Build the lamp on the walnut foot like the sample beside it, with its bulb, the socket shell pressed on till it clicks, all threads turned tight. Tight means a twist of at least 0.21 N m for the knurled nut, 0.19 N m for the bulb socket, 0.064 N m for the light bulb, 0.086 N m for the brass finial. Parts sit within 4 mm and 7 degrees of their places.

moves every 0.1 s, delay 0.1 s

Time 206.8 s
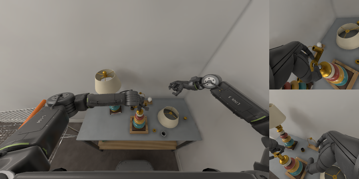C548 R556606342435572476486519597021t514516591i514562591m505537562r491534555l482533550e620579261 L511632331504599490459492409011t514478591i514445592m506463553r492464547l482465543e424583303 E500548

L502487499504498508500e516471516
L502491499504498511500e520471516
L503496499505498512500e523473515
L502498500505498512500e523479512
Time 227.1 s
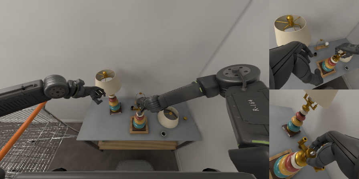C548 R511635332500600500467500594025t511519605i521555606m505557606r492534556l482533550e585554306 L460596321564572474497469405023t513485591i514436591m505463563r492467555l482467550e375552260 E500548

R501500498500570500500t502514497i499491498m500496498r499500497l500500498e439494521
R501500498501569500500t502517496i498490497m500494498e425474520 Le500501501
R501499498501557499500t503516496m500494498e429469514
R501499498501537499500t502509498i499494498m500496498e446469507 Le499499502
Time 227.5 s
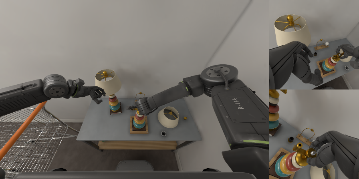C548 R511635331499600499536501593022t510521604i521555606m506557605r491534553l482533548e566550311 L460596321564572474497469405023t513485591i514436591m505463563r492467555l482467550e375551260 E500548

R502499498501513499500t501501500i500499500m500499500r500500501l500500501
R502499499501488499500t501498500i500501500m500501500e490478499
R502499499500462500500t501498500i500501500e516483496
R501499499500442500500t501497500i500502500m500502500e542493493
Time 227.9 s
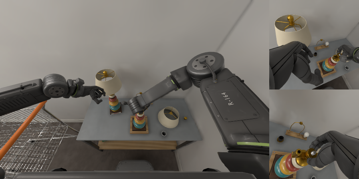C548 R511635332500600500542500591025t511520605i521556606m506558605r491534554l482533548e561543312 L460596321564572474497469405023t513485591i514436591m505463563r492467555l482467550e375552260 E500548

R501499498500430500500t500497500i500502500m500502500e565508488
R502499498500431500500t500497500i500503500m500502500e573520483
R503499498501443500500t501500500i499505499m500501500r500500501l500500501e562524482
R503498500502463501500t502507500i499491499m500495500r500500502e546525484
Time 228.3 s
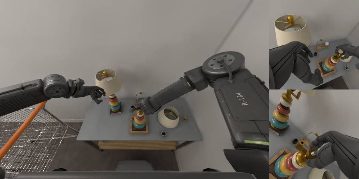C548 R511636331500600498474502596031t511516605i521559606m506561605r491534554l482533549e580547308 L460596322564572474497469405023t513485591i514436591m505463563r492467555l482467550e375552260 E500548

R501498500502487501500t502507500i499492499e527527489
R500499500501512501500t501506500m500494500l501500501
R500500499500539501500t500504499i499497499m500499499e487526505
R501500498499558500500t501510497i499495498m500497498r500500498l501500499e461511515
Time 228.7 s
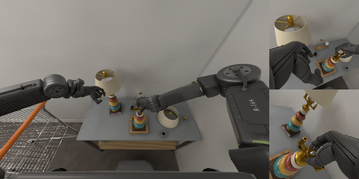C548 R511635332500600500461500592024t512520605i521555606m506557606r491534556l482533550e585554305 L460596321564572474497469405023t513485591i514436591m505463563r492467555l482467550e374552260 E500548

R501500498500570500500t502515496i498493498m499495498l500500498e438493521
R501500499501569499500t503515496i498492498m499494498r500500497e425475520 Le501499502
R501498499502557499500t503513497i498491498l501500498e431470514
R501499499502538499500t502508499i499495499m500496499r500500499l501500499e445470507
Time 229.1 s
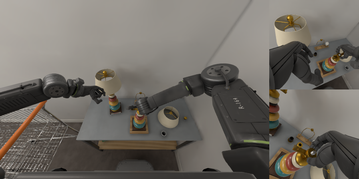C548 R511635331499600499536501593022t511522604i520556606m505557605r491534553l482533548e566550311 L460596322564572474497469405023t513485591i514436591m505463563r492467555l482467550e375551260 E500548

R501499499501513499500t500501500i500499500m500499500r500500501l500500501
R502499499500488500500t500499500i500501500m500501500e491478499
R502499499500461500500t501499500i500502500m500502500e517483496
R502499498500442500500t501498500i500502500m500502500e543493493
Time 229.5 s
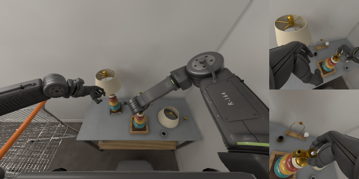C548 R511635332500600500542500591025t511520605i520557606m505558606r491534554l482533549e561543312 L460596321564572474497469405023t513485591i514436591m505463563r492467555l482467550e375551260 E500548

R501499498500430500500i500502500e567510487
R502499498500431500500e572520483
R503499499501443501500i500502500r500500501e561523482
R503498500502463501500t501506500i500493500m500495500r500500502l500500501e543522485
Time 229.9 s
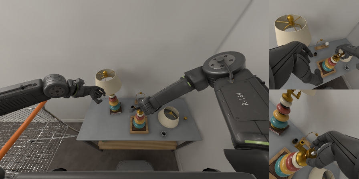C548 R511635331500600498473502596029t512518605i520559606m505560606r491534554l482533549e580546308 L460596322564572474497469405023t513485591i514436591m505463563r492467555l482467550e375551260 E500548

R501499500502487501500m500494500e527528489
R500500499501513500500i500492499m500494500
R500500499500539500500t500505499i499495498m500498499e487527505
R501500498499558500500t501511497i499494498m500497498r500500498l501500499e461511515
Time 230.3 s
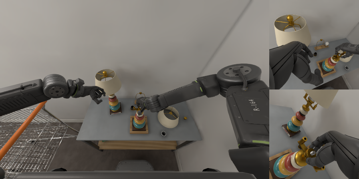C548 R511635332500600500467500594023t511520605i521555606m505556606r491534556l482533550e585554306 L460595322564572475497469405023t513485591i514436591m505463563r492467555l482467550e374551260 E500548

R501500498500570500500t503516496i498492498m500495497l501500498e438493521
R501499498501569500500i498492498m500494497r500500497e426475520 Le501500502
R501498499502558499500i498491497l501500498e431470514
R501499499502538499500t502508498i499494499m500496499r500500499l500500499e445470507
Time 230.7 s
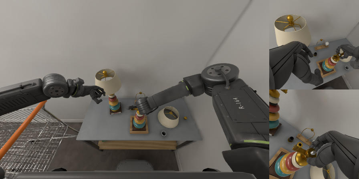C548 R511635331499600499536501593022t511522604i520556606m505557605r492534553l482533548e567550311 L460596321564572474497469405023t513485591i514436591m505463563r492467555l482467550e375552260 E500548

R501499499501513499500t501501500i500499500m500499500r500500501l500500501
R502499499501488500500t501499500i500501500m500501500e491478499
R502499499500462500500t501498500i500501500m500501500e516483496
R501499499500443500500t501498500i500502500m500502500e543494493
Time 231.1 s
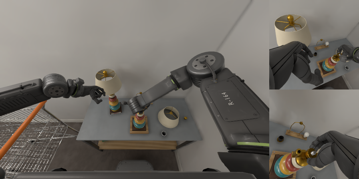C548 R511635332499600500541500591025t511520605i520557606m505558605r492534554l482533548e561543312 L460595321564572474497469405023t513485591i514436591m505463563r492467555l482467550e375552260 E500548

R501499498500431500500t500498500i500503500m500503500e564508488
R502499498501431500500t500498500m500502500e572521483
R503499498501443501500t500499500i500503500r500500501e562522482
R503499499502460501500t501500500i500501499l500500501e544518485
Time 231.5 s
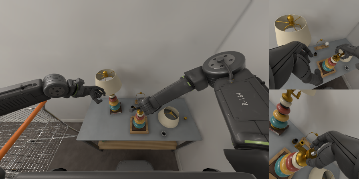C548 R511636331500600499466501594031t511517605i521560606m505561606r492534554l482533548e580547308 L460596322564572474497469405023t513485591i514436591m505463563r492467555l482467550e375552260 E500548

R502498500501477501500t501501500r500500501
Rl500500501
R500499500
hold
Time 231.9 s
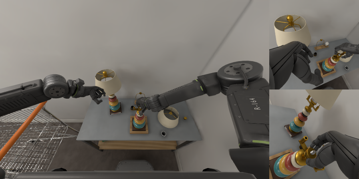C548 R511636332500600500449500586030t512518605i520561605m505561606r492534555l482533549e586549305 L460596322564572474497469405023t513485591i514436591m505463563r492467555l482467550e374552260 E500548

hold
Ri499499500
R501499499500503500500t501505500i499496500m500495500e503507499
R500499499500510500500i500495500e504518498 Le499501501
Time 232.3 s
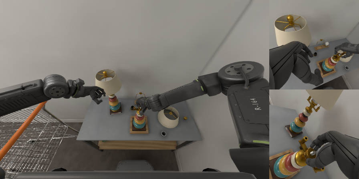C548 R511636332500600500448500586029t512518605i520560605m505560606r492534555l482533550e586549305 L460596322564572474497469405023t513485591i514436591m505463563r492467555l482467550e375552260 E500548

R500500499500524500500t500501500i500495500m500494500
R501500499500543500500t500502500i500499500m500499500e482525507
R500500498500559500500t501507498i499499499m500497498e459510516
R500500498500570500500t502513497i499497499m500495498r500500498l500500498e437492522
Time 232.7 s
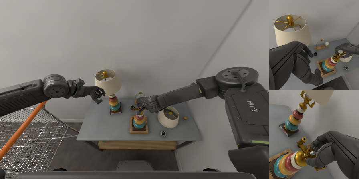C548 R511636332500600499474501597025t512519605i520557605m505557606r492534555l482533550e582556307 L460596322564572474497469405023t513485591i514436591m505463563r492467555l482467550e374552260 E500548

R500499498501569499500t503516496i499494498m500493497l501500498e425475520 Le500500501
R500498499502557499500t503514497r500500497e431470514
R500498499502537499500t502508498i500496499m500496498r500500499e445470507
R501498499501513499500t500501500i500499500m500499500r500500501l500500501
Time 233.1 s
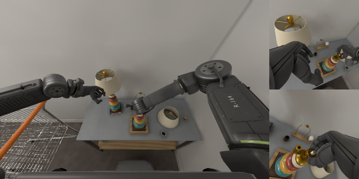C548 R511635331499600499542501591022t511522604i520557605m505557605r492534553l482533548e563548312 L460596322564572474497469405023t513485591i514436591m505463563r492467555l482467550e375552260 E500548

R501498499501488499500t501499500i500501500m500501500e490478499
R502499499500462500500t501498500i500502500m500501500e516483496
R501499499500442500500t501498500i500502500m500501500e542493493
R502499498500430500500m500501500e566510487
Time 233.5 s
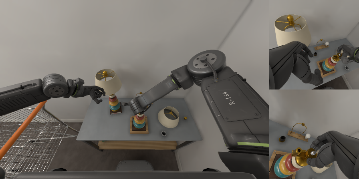C548 R511635332500600500529500596027t511519604i520559605m505559606r492534554l482533549e564542311 L460595321564572474497469405023t513485591i514436591m505463563r492467555l482467550e375552260 E500548

R502499498500430500500e572520483
R503500498501443501500e562524482
R503499500502463501500t501505500i500496500m500495500r500500502l500500501e544522485
R502499499501487501500t501506500m500494500e528527489 Le500500502
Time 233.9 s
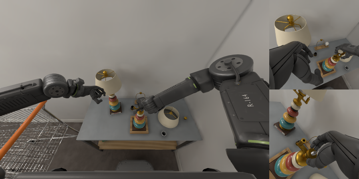C548 R511635331500600499461501592028t511519604i520559605m505559606r492534554l482533549e583548306 L460596322564572474497469405023t513485591i514436591m505463563r492467555l482467550e374552260 E500548

R501499499501513500500i500496500m500494500
R500500499500539500500t501504499i500499500m500498499e488526505
R500500499500558500500t501510497i499497499m500496497r500500498l500500499e461512515
R500500498500570500500t502515496i499495499m500494497l501500498e439494521
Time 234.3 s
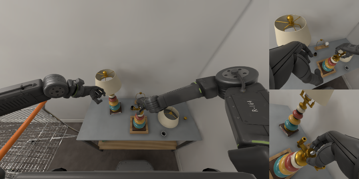C548 R511636332500600499474501597024t512520605i520557605m505557606r492534556l482533550e582556307 L460596322564572474497469405023t513485591i514436591m505463563r492467555l482467550e374552260 E500548

R500499499501569500500i499495498r500500497e426475520 Le500501502
R501499499501557499500i499494498m500492497l501500498e432470514
R501498499502537499500t502508498i499496499m500495498r500500499l500500499e446468507
R501498499501513499500t501501500i500500501m500499500r500500501l500500501e467474502
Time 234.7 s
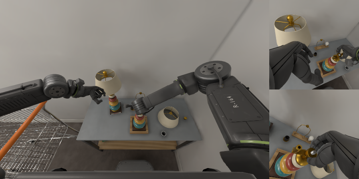C548 R511636331499600499541501591022t511522604i520557605m505557605r492533553l483533547e563548312 L460596322564572474497469405023t513485591i514436591m505463563r492467555l482467550e375552260 E500548

R502498499501488500500t501499500i500501500m500501500
R502499500500462500500t501498500i500501500m500501500l500500501e517483497
R502500499500442500500t501498500i500502500m500502500e543495493
R501499498500430500500e566510487
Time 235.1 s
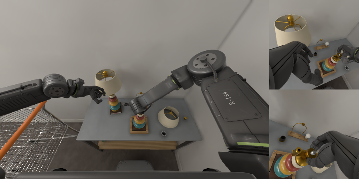C548 R511636332500600499520501598027t512519604i520559605m505559606r492533554l482533548e564543311 L460596321564572474497469405023t513485591i514436591m505463563r492467555l482467550e375552260 E500548

R502499498501431500500e571519483
R502498499501443501500e561521482
R503498500502463501500t501505500i500495500m500494500r500500502l500500502e546523484
R501499499501487501500i500494500e529528488
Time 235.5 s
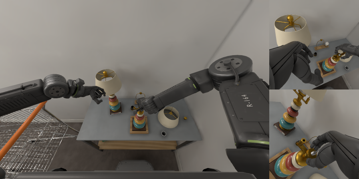C548 R511636331500600499461501592028t512519604i520559606m505560606r492533554l482533548e583549306 L460596322564572474497469405023t513485591i514436591m505463563r492467555l482467550e374552260 E500548

R501500499501513501500t501503500i500494500m500494499
R500500499500539500500t500505499i499498499m500498498e487527505
R501500498500559500500t501510497i499496498m500496497r500500498l500500498e462512515
R501500498500570500500t502516496i499494498m500494497e437492522
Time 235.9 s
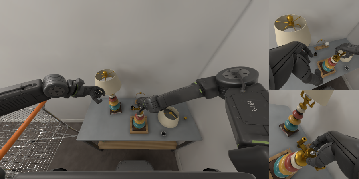C548 R511636332500600499482501598023t512521604i520556605m505557605r492533555l482533550e583556307 L460596322564572474497469405023t513485591i514436591m505463563r492467555l482467550e374552260 E500548

R501500499501569500500t502514496r500500497l501500498e425474521 Le500503501
R500499499501557499500t502513497l501501498e430470514 Le499499501
R501498499501538499500t502508498i499496499m500496499l500500499e445469507
R501498499501513499500t501501500i500499500m500499500r500500501l500500501
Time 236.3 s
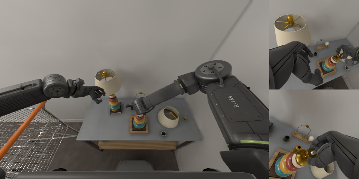C548 R511636331499600499541501591022t511522604i521556605m506557605r492533553l482534547e563548312 L460596321564572474497469405023t513485591i514436591m505463563r492467555l482467550e375552260 E500548

R502499499501488499500t501499500i500501500m500501500e489478499
R502499499501462500500t501498500i500502500l500500501e516483497
R501499499500442500500i500502500m500502500e543494493
R501499498500431500500e565508488
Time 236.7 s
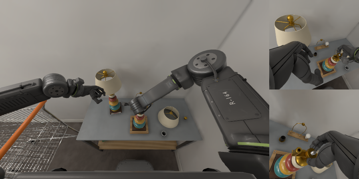C548 R511635332500600500528500596027t511519604i521558605m506559605r492533554l482533548e564543311 L460596321564572474497469405023t513485591i514436591m505463563r492467555l482467550e375551260 E500548

R502500498500431500500e571519483
R503499499501443501500e561521482
R503499499502463501500t501504500i499495500m500495500r500500502l500500502e546524484
R501498500502488501500t501505500i499494500e529527488
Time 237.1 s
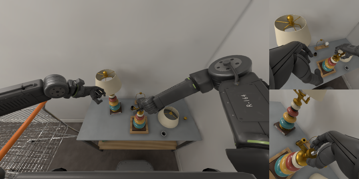C548 R511636331500600499461501592027t511519604i521559605m506560605r492533554l482533548e583548306 L460596322564572474497469405023t513485591i514436591m505463563r492467555l482467550e374552260 E500548

R501499499501513501500t501500500i499496500m500497500
R501500499500539500500t500504499i499497499m499498499r500501500e487526505
R501500499499558500500t501511498i499496498m499496498r500500498l500500498e461511515
R501500498499570500500t502515497i499494498m500495498l501500498e438493521
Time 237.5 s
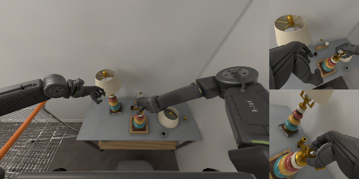C548 R511635332500600500474500597024t512520604i520556606m505557605r492534555l482533550e582556307 L460596322564572474497469405023t513485591i514436591m505463563r492467555l482467550e375552260 E500548

R500499499500569500500m500495498r500500497l501500498e425475520 Le502499502
R501499499502557499500i499492498m500494498l501500498e430469514
R501499499502537499500t501508498i499495499m500496499r500500499l500500499e445470507
R501499499502513499500t501501500i500499500m500499500r500500501l500500501
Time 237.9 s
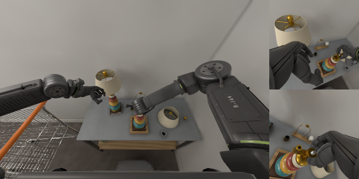C548 R511635331499600499542501591022t511522604i520556605m505557605r492534552l483533547e562548312 L460596322564572474497469405023t513485591i514436591m505463563r492467555l482467550e375552260 E500548

R502499499501488499500t501499500i500501500m500501500e490479499
R502499499500462500500t501498500i500502500m500501500l500500501e517483497
R502499499500442500500t501498500i500502500m500502500e542493493
R501499499500430500500e565508488
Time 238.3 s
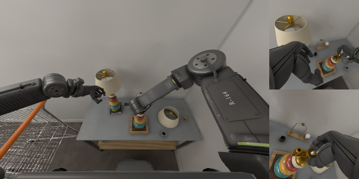C548 R511636332500600500521500598027t512519604i520559606m505559606r492534554l482533549e564543311 L460596322564572474497469405023t513485591i514436591m505463563r492467555l482467550e375551260 E500548

R502500498500431500500e571520483
R502499498501443500500i500501500r500500501e562523482
R503499499502460501500l500500501e546520484
R502498500502477501500t501500500r500500501
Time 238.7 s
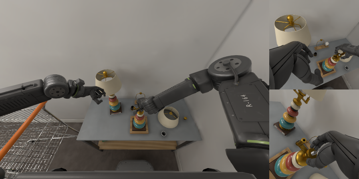C548 R510636331500600499457501590029t511519604i520560606m505560606r492534554l482533549e583548306 L460596322564572474497469405023t513485591i514436591m505463563r492467555l482467550e374551260 E500548

R501499500501489501500
Rr500500501
hold
hold
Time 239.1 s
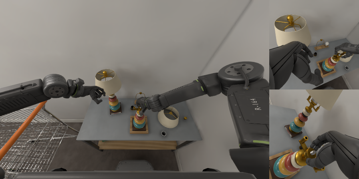C548 R511635332500600500448500586029t512519604i520560606m505560606r492534555l482533549e586550305 L460596322564572474497469405023t513485591i514436591m505463563r492467555l482467550e375551260 E500548

hold
R501499499500508500500t500505500i500494500m500495500e503513499
R501499499500519500500m500494500
R501500498499538500500t501500500i500494500m500494500
